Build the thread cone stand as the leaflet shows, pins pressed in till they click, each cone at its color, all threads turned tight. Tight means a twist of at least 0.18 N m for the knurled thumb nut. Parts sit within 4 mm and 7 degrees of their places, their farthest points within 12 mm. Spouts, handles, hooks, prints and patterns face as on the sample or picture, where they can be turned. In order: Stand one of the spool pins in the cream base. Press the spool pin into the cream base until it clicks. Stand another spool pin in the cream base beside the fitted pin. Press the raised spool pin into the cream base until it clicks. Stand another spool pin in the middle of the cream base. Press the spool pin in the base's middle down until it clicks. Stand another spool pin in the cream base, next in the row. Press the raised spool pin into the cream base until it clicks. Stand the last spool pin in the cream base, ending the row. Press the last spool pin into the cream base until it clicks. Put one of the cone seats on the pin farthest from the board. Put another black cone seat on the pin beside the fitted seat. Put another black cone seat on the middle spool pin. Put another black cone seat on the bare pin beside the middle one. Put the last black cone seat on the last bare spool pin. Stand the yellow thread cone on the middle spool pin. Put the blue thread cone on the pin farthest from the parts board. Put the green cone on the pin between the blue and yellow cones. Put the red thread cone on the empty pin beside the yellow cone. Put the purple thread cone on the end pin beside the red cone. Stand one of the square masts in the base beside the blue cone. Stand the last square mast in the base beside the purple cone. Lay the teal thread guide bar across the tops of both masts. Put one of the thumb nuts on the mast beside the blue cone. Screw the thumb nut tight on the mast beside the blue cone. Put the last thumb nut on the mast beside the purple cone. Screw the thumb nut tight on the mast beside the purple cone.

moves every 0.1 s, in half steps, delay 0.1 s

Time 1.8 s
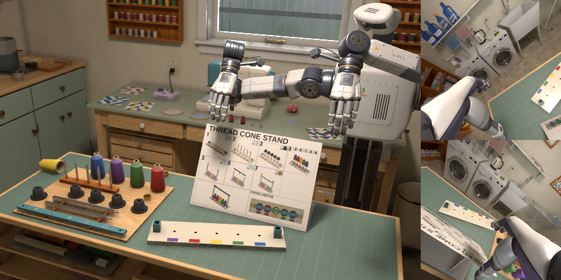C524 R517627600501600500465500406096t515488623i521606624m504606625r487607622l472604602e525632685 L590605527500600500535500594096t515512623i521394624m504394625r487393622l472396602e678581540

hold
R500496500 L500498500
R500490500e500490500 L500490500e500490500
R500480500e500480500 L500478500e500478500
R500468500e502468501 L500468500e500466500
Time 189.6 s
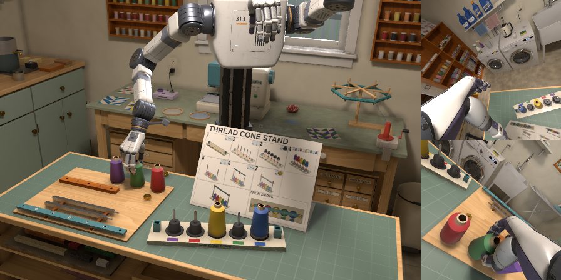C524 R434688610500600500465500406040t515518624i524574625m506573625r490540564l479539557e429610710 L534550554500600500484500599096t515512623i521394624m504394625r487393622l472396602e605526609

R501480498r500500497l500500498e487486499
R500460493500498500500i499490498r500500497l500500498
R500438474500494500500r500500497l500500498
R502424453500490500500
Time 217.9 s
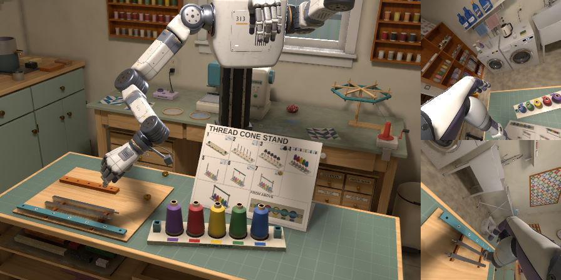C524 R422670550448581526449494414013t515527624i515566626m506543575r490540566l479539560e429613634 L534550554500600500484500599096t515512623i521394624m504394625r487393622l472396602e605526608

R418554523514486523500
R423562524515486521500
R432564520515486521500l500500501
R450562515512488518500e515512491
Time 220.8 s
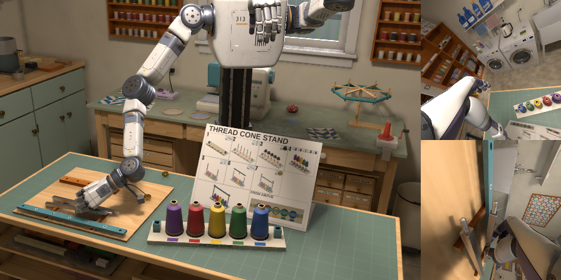C524 R394698557423558528466500406000t515535624i516557625m506544569r490540561l479539555e435618633 L534551554500600500484500599096t515512623i521394624m504394625r487393622l472396602e605526609

R558420492496496476500e440458526
R576424490496496473500i502488496m500500497r500501498l500501498
R585430486496496473500
R589436484496496473500m500501497r499501499l500501499
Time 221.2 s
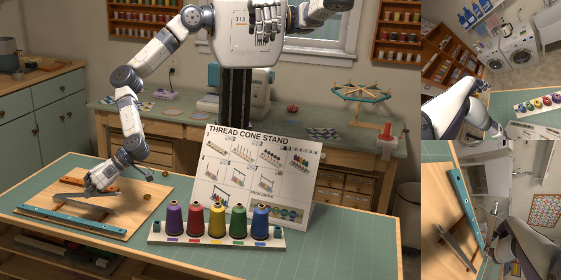C524 R406683556433570524469502405000t515535624i516557625m506544565r490541558l479540553e423611639 L534550554500600500484500599096t515512623i521394624m504394625r487393622l472396602e605527609

R591440485496496476500
R592442486496496476500
R594444487495496475500r500501499l500501499
R595446486496498473500
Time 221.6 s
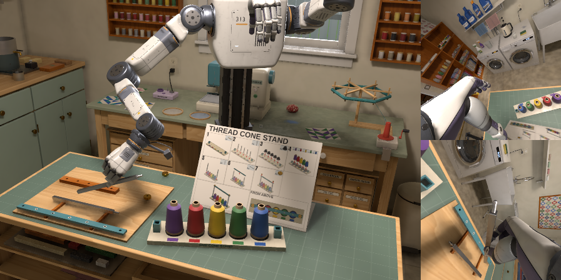C524 R426670552446582519472504404001t515536624i516558626m506545563r490541557l478541552e421608639 L534550554500600500484500599096t515512623i521394624m504394625r487393622l472396602e605527609

R594450484497498475500e517504478
R595452483496496476500e521504475
R596452484496496476500e526510474
R598454485496496476500e530516472
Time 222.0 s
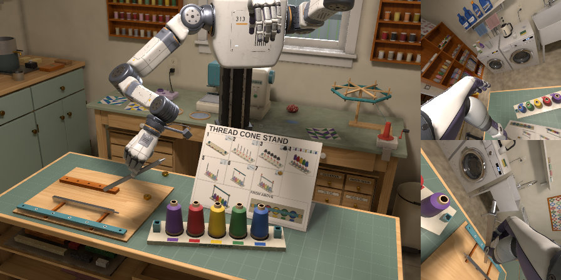C524 R447659549462591515476506403001t515536624i516558626m506545563r490542556l478541551e425609635 L534550554500600500484500599096t515512623i521394624m504394625r487393622l472396602e605526609

R595456486496496476500e533516471
R595456486495496475500e538516470
R596458484495496475500e543516471
R599460483495496475500e547516468
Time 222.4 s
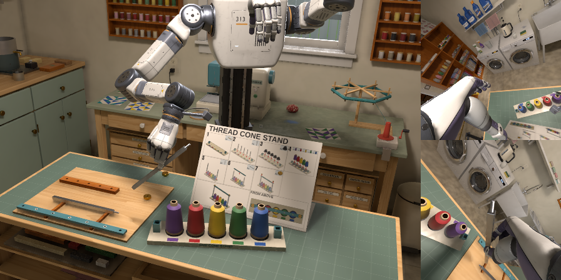C524 R468650545479597511480506402001t515536624i516558626m506545563r490542556l478541551e432613629 L534550554500600500484500599096t515512623i521394624m504394625r487393622l472396602e605526609

R599462483496496476500e550514468
R600464486496496476500e553514470
R600466486495498475500e555512471
R598470485495496475500
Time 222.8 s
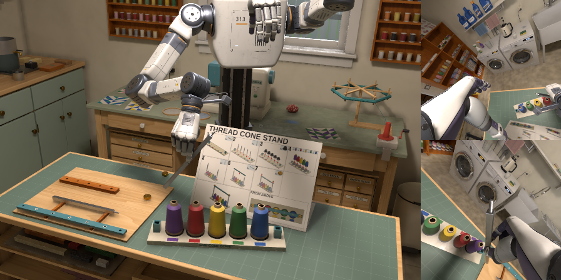C524 R490642541496600507484506402001t515536624i516558626m506545563r490542556l478541551e443616622 L534550554500600500484500599096t515512623i521394624m504394625r487393622l472396602e605526609

R599472483495496475500
R602474483496496473500
R602476483496496473500
R601480484494496472500
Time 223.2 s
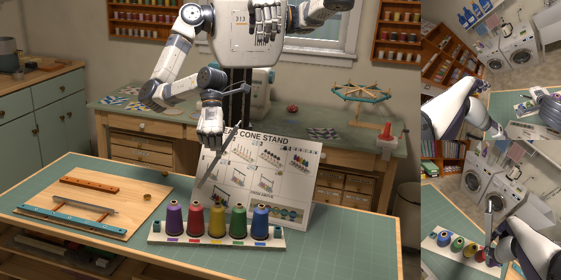C524 R513636537515599503487505401001t515536624i516558626m506545563r490542556l478541551e455618616 L534550554500600500484500599096t515512623i521394624m504394625r487393622l472396602e605526609

R604484484494496472500
R604490484494496472500
R604502484494496470500
R598516485494496470500
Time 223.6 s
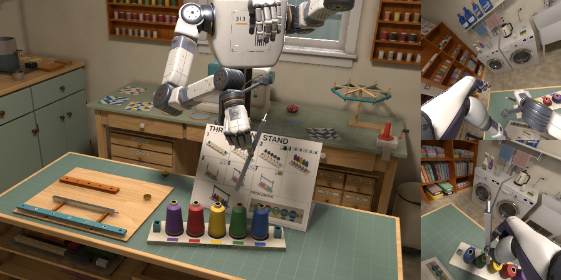C524 R536632533535594501491504400001t515536624i516558626m506545563r490542556l478541551e469620613 L534550554500600500484500599096t515512623i521394624m504394625r487393622l472396602e605526609

R582540487494496470500e533518515
R561562490494496472500e503512514 L500500500
R532582495496496481500e491514518
R507590497t503512496r500501499e495518523
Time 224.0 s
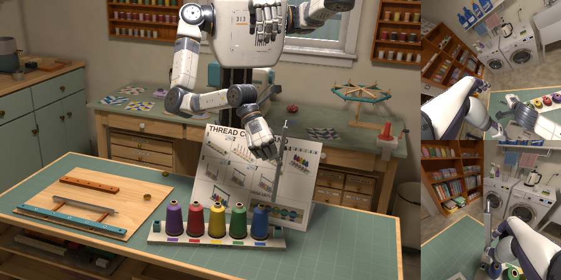C524 R555639530554584498495501400001t515536624i516558626m506545563r490542556l478541551e476623615 L535550554500600500484500599096t515512623i521394624m504394625r487393622l472396602e605526609

R497578501499500497500e499516523
R499558502e502512516
R499540502e501508510
R499528502
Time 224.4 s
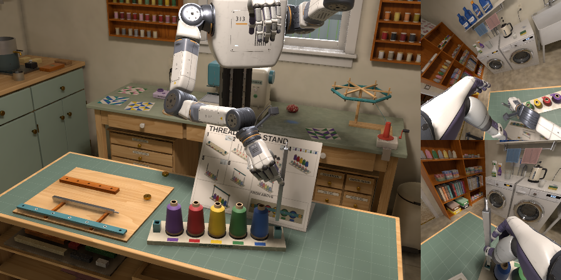C524 R556655530557582498496500400001t515536624i516558626m506545563r490543556l478541551e476626619 L534550554500600500484500599096t515512623i521394624m504394625r487393622l472396602e605526609

R498512499
hold
hold
hold
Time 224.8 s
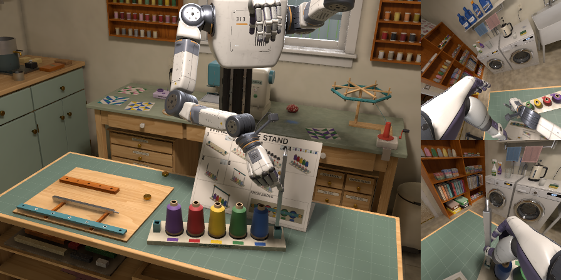C524 R556659530557582498496500400001t515536624i516558626m506545563r490543556l478541551e476627620 L535550554500600500484500599096t515512623i521394624m504394625r487393622l472396602e605526609

hold
R502502501497502501500
R503504502497506501500
R503504502497506501500
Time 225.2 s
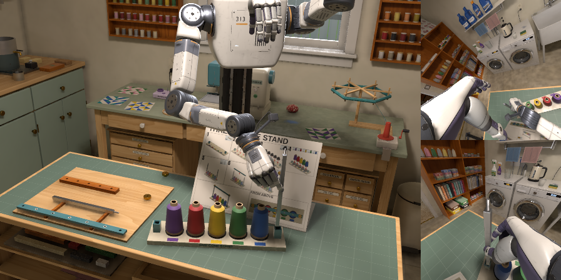C524 R556659530557582497495499400001t515536624i516558626m506545563r490543556l478541551e477627620 L535550554500600500484500599096t515512623i521394624m504394625r487393622l472396602e605526609

R503504502497506501500
R503506502497504501500
R502508501
R498510499
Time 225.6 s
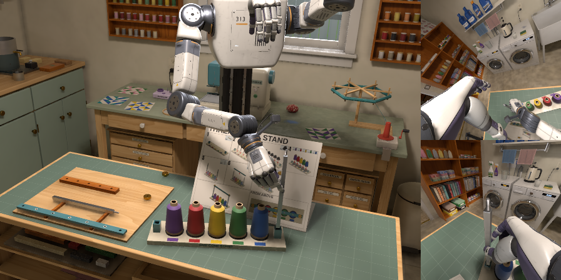C524 R557660530556582493491497400001t515536624i516558626m506545563r490543556l478541551e478629622 L534550554500600500484500599096t515512623i521394624m504394625r487393622l472396602e605526609

R500510500
R499506502
R499502502
hold
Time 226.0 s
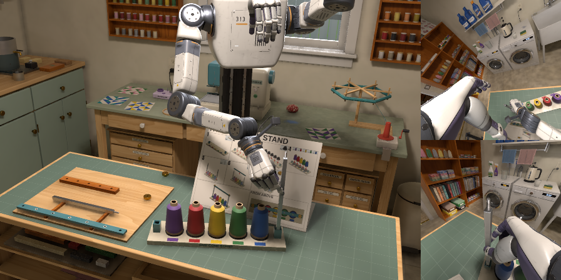C524 R557662530556582493491497400001t516536624i516558626m506545563r490543556l478541551e479629622 L534551554500600500484500599096t515512623i521394624m504394625r487393622l472396602e605526609

hold
hold
R500512500t502515495i503484494
R500522500t502516494i503483493
R499530502t501516494
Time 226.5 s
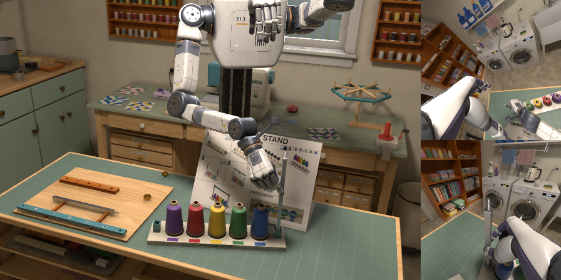C524 R557663530557582492491497400000t516536624i516557626m506545563r490543556l478541551e479629622 L534550554500600500484500599096t515512623i521394624m504394625r487393622l472396602e605526609

R499536502
R497540501
R497538501
R499530502
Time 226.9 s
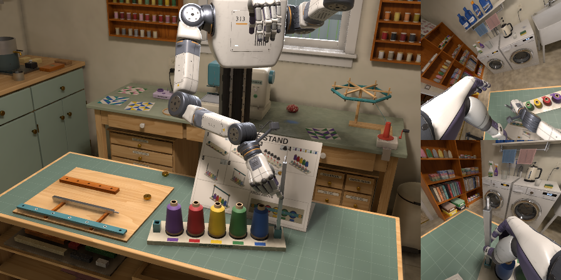C524 R557667530557582492491496400000t517536624i516557625m506545563r490543556l478541551e479630623 L534550554500600500484500599096t515512623i521394624m504394625r487393622l472396602e605526609

hold
hold
hold
hold
R499516502t500520493i504481492
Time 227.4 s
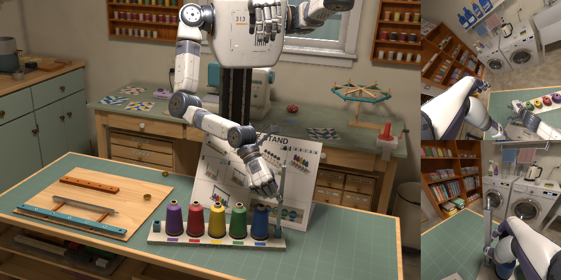C524 R557669530557582492491496400000t517536624i516557625m506545563r490543556l478541551e480630623 L534550554500600500484500599096t515512623i521394624m504394625r487393622l472396602e605527609

R498522503t501526489i505475488
R500524504t500527489i502474487
R500524504i501473486
hold
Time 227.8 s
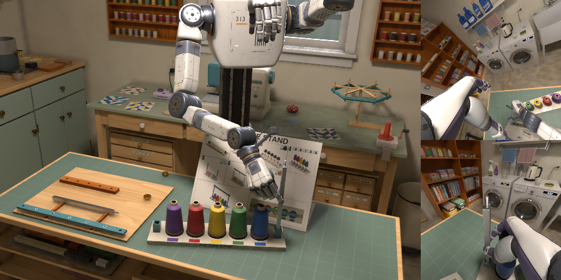C524 R557670530557582492491496400000t516537624i518557625m506545563r490543556l478541551e480630624 L534550554500600500484500599096t515512623i521394624m504394625r487393622l472396602e605526609

Rt502526489
Ri505473487
hold
hold
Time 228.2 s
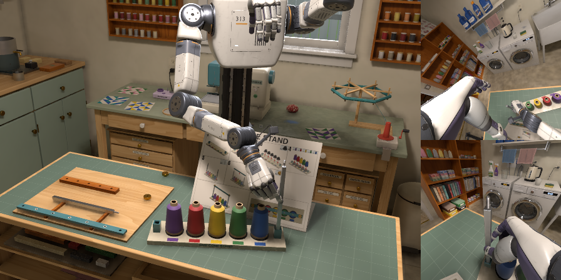C524 R557670530557582492491496400000t515537624i516557625m506545562r490543556l478541551e480630624 L534550554500600500484500599096t515512623i521394624m504394625r487393622l472396602e605526609

hold
Rt501513495i502486494
R498522503t499500500i500499500
Rt500498500i500502500
R497512501t500496500i500503500
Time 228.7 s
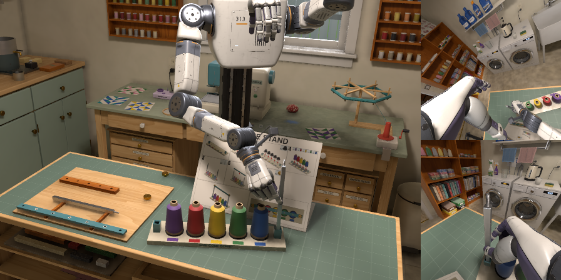C524 R556672531557582492491497400001t516536624i517559626m506545562r490543556l478541551e480630624 L534550554500600500484500599096t515512623i521394624m504394625r487393622l472396602e605527609

R490488501t500492500i499507499m500500502r500499502l500499501
R480468501t499492500i498507499m500497504r500498506l501498505
R473456504t499495500i499505500m500500505r500499504l500499504
R469450504i499501500m500498505r500497504l500499502
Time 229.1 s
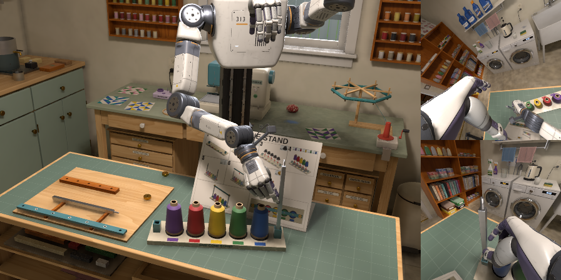C524 R554668531556582493491497400012t515528624i515566625m506543566r490541559l478540554e478630625 L535550554500600500484500599096t515512623i521394624m504394625r487393622l472396602e605526609

R473448504501500506500m500500507r500498504l501499504e469488489
R475452505504500512500i500499500
R453458510505502522500l501500504
R425466516506504530500m500501502r500501502
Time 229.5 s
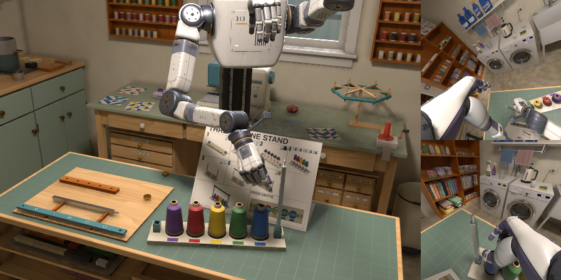C524 R547658532551586494491498400013t515527624i515567625m507543573r490539564l479539558e471629623 L534550554500600500484500599096t515512623i521394624m504394625r487393622l472396602e605526609

R405478522507506533500
R397488523508504532500
R394500524508504532500
R397506523508504529500
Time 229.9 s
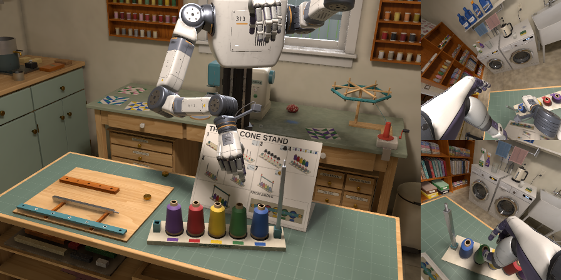C524 R526654537529596497487501401013t515527624i515566625m507544574r490540566l479539560e460626623 L534550554500600500484500599096t515512623i521394624m504394625r487393622l472396602e605526609

R398510522508504529500e437480512
R397512523508504529500e437478512
R397514523508504529500
R397516523506504528500
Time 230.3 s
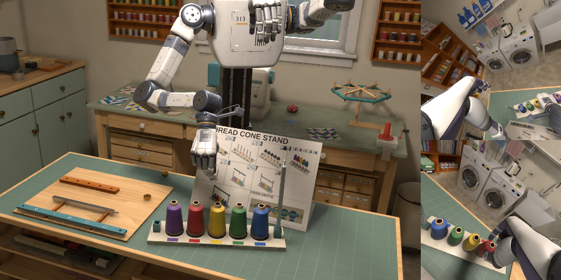C524 R503656543508600501484503401013t515527624i515566625m507544574r490540566l479539560e447622626 L535551554500600500484500599096t515512623i521394624m504394625r487393622l472396602e605526609

R395516522506504528500
R398520522507504526500
R400522521507504526500
R398524522506504528500
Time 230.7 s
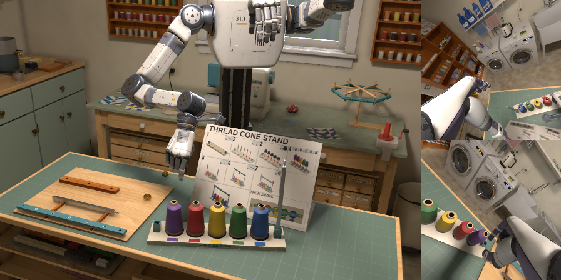C524 R479660548489599506480504402013t515527624i515566625m507544574r490540566l479539560e436618631 L534550554500600500484500599096t515512623i521394624m504394625r487393622l472396602e605526609

R399526523506504528500e455472521
R399526523506504528500
R399528523507504526500
R399530523507504526500
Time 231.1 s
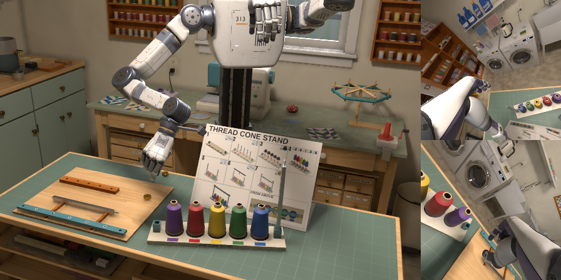C524 R457665553469594511476504403013t515527624i515566625m507544574r490540566l479539560e426612637 L534550554500600500484500599096t515512623i521394624m504394625r487393622l472396602e605526609

R400534521506504528500
R400536521506504528500
R400536521506504528500
R402538522506504528500
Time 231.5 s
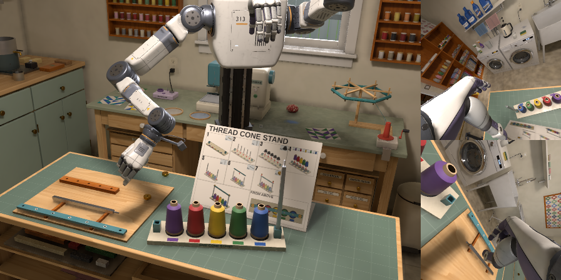C524 R434672559451586517473504404013t515527624i515566625m507544574r490540566l479539560e420608641 L534550554500600500484500599096t515512623i521394624m504394625r487393622l472396602e605526609

R403544521506504528500e490492508
R405548522506504528500
R409550519506504528500
R414556518506504528500
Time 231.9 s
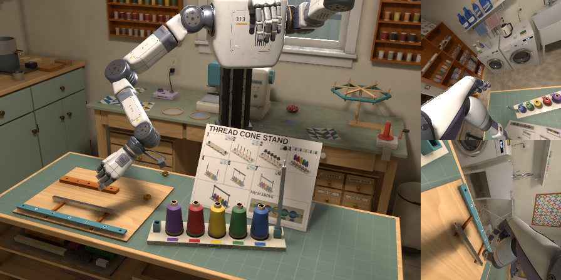C524 R412681564436573523469502405013t515527624i515566625m507544574r490540566l479539560e418607643 L534550554500600500484500599096t515512623i521394624m504394625r487393622l472396602e605527609

R432554513505504525500
R453550510503504521500
R474540507502502516500
R489530502502500511500
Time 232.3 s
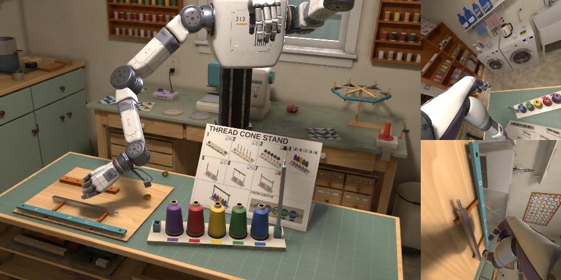C524 R398692567425560527466500406013t515527624i515566625m507544574r490540566l479539560e423613642 L534550554500600500484500599096t515512623i521394624m504394625r487393622l472396602e605526609

R497516501
R500506500
hold
hold
hold
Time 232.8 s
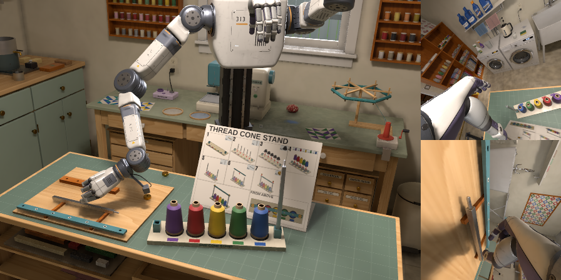C524 R397695567423557528466500406013t515527624i515566625m507544574r490540566l479539560e427615641 L534550554500600500484500599096t515512623i521394624m504394625r487393622l472396602e605526609

hold
R500516500
R500530500t500504500i500496500
R500536500
R498530499i500496500
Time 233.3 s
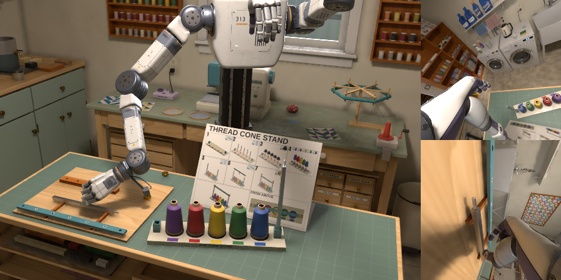C524 R397698567423557528466500406012t515528624i515565625m507544574r490540566l479539560e429617640 L534550554500600500484500599096t515512623i521394624m504394625r487393622l472396602e605526609

R500518500t500503500i500496500
R500506500t500503500i500496500
Rt500503500i501496500
Rt500503500i501495500
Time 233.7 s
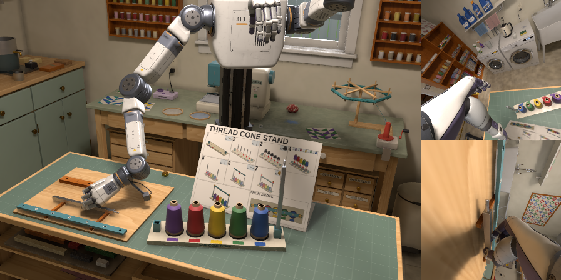C524 R397702567423557528466500406005t515532624i516560625m507544574r490540566l479539560e432619639 L535550554500600500484500599096t515512623i521394624m504394625r487393622l472396602e605526609

Rt500503500
Rt500501500i500498499
Rt501506498i501494497m500500499r500500499l500500499
Rt501511496i502490496m500500497r500500497l500500497
R500498500t501512496i502489496
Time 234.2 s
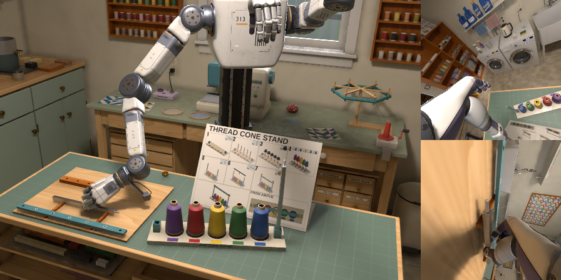C524 R397702567423557528466500406001t515534624i516557625m507544574r490540565l479539559e432619639 L534550554500600500484500599096t515512623i521394624m504394625r487393622l472396602e605526609

R500482500m500500497r500500497l501500497
R501462498499500497500i501489496m500500497r500500497
R507438493498500489500m500500497l501501498
R514422485495498478500m500500497r500500497l500500498e439444517
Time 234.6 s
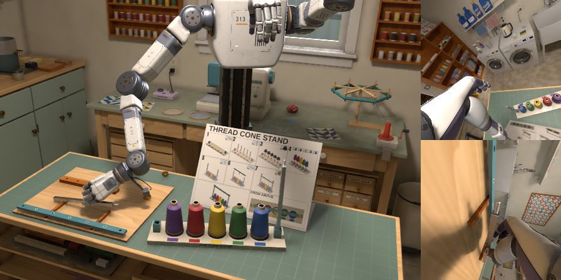C524 R398697567424559527466500406001t516535624i516557625m507544569r490540561l479539556e429617640 L534551554500600500484500599096t515512623i521394624m504394625r487393622l472396602e605526609

R522416474495494468500
R529422462494494465500m500500497r500501497l500500498
R533432452494494465500
R533438445494494465500m500500497l500501498
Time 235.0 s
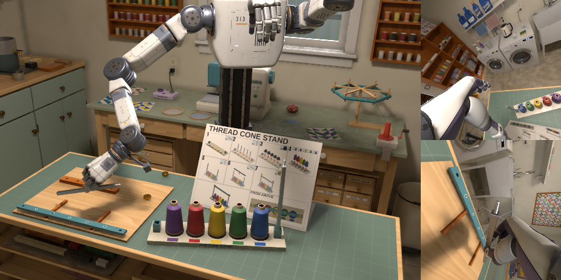C524 R404681560438576522470503405001t515535624i516557625m507544566r490540558l479540553e417606643 L534550554500600500484500599096t515512623i521394624m504394625r487393622l472396602e605526609

R533440438494496465500
R532444435492496464500m500501498r499501499l500501499
R532450435492494464500
R533452438494494465500
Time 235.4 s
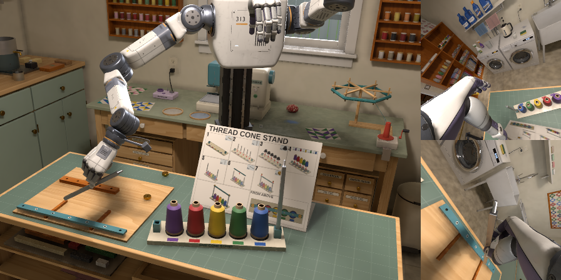C524 R411669546460590515475505403001t515535624i516557625m507545563r490541557l478541552e415600640 L535551554500600500484500599096t515512623i521394624m504394625r487393622l472396602e605526609

R535456439494494465500r500502499l500501499
R536458440492494464500
R539462447492494464500
R543464452494494465500
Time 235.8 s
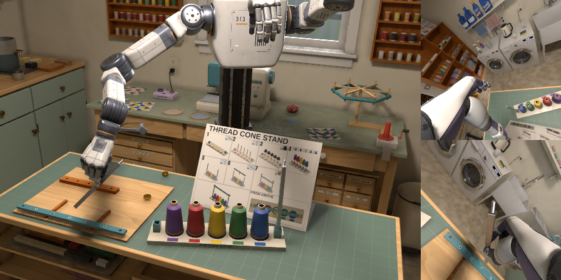C524 R420660533485598509481506402001t515535624i516557625m507545563r490543556l478542551e417599634 L534550554500600500484500599096t515512623i521394624m504394625r487393622l472396602e605526609

R547470461494496465500
R550472471491496466500
R554476483491494466500
R558480495494494465500
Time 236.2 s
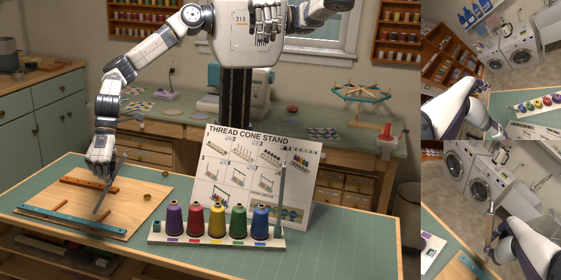C524 R432654525510599504486505401001t515535624i516557625m507545563r490543556l478542551e420600629 L534551554500600500484500599096t515512623i521394624m504394625r487393622l472396602e605526609

R564486508494494465500e497506512
R571492520494494465500
R573500531492494464500
R572510540494496465500
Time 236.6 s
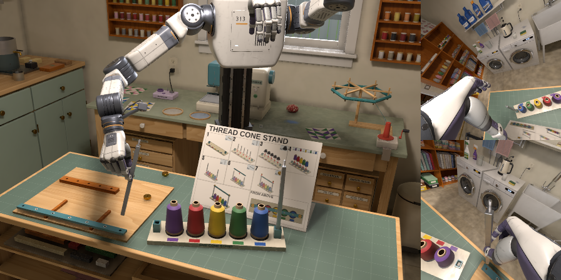C524 R447651527535594500492503400001t515535624i516557625m507545563r490543556l478542551e420602632 L534550554500600500484500599096t515512623i521394624m504394625r487393622l472396602e605526609

R560522539495496468500
R546530532496496473500
R527534520498496482500
R511530509498498489500
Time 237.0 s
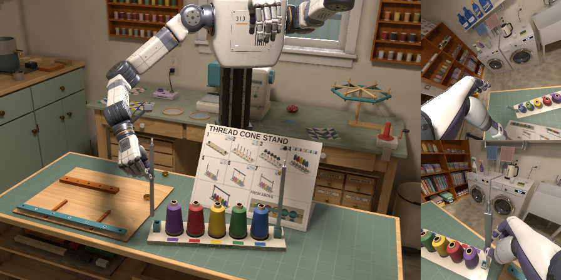C524 R460656534555584498495501400001t515535624i516557625m507545563r490543556l478542551e420608640 L534550554500600500484500599096t515512623i521394624m504394625r487393622l472396602e605526608

R502518501
R500506500
hold
hold
